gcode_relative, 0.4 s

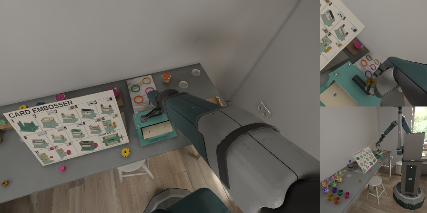R 95 550 1055, 1 0 -100, 8 100 0, 10, tips 15 29 124, 15 63 125, 7 45 63. Base. Head 64 58. Camera -30 235 1618, 23 48 -85, 90 -43 0

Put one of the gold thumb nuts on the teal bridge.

G91 G1 X-15.5 Y2.7 Z-0.2 A0.1 B-0.3 C1.4 S0.0
